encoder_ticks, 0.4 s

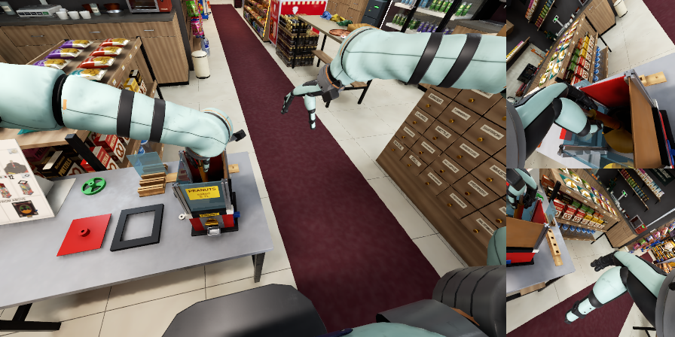R joints 101 82 -89 109 110 -57 36, 510 -234 381, 0 0 -100, 87 50 0, 81, tips 13 -10 103, 18 89 104, 3 90 105. L joints 111 33 -102 103 107 -101 161, 479 46 279, 0 0 -100, -81 -59 0, 17, tips 12 -23 104, 18 -53 105, 3 -52 105. Torso joints 305. Base. Head -12 45. Camera 107 -20 672, 64 -14 -75, -21 -98 1
3196,2982,1038,3283,3304,1400,2455,81,13,-10,103,18,89,104,3,90,105,3309,2424,888,3215,3261,893,3882,17,12,-23,104,18,-53,105,3,-52,105,305,0,0,2048,1912,2561

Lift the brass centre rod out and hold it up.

3195,2983,1038,3282,3305,1401,2453,81,13,-10,103,18,89,104,3,90,105,3149,2601,1028,3341,2943,1179,3247,26,12,-19,104,18,-58,105,3,-58,105,305,0,0,2048,1914,2561
